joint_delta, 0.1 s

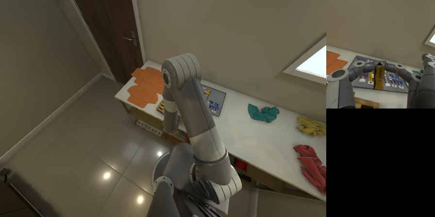R joints -50 49 3 138 100 -114 117, 517 198 1010, 98 -18 -4, -16 -95 28, 23, tips 0 -26 158, 30 113 166, 0 19 160, -30 115 165. Torso joints 806. Base. Camera 1 185 1658, 45 21 -87, 41 -91 0

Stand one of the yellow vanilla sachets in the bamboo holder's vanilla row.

R427520502487606488585496t500502499m500498499r500503498 B500500500
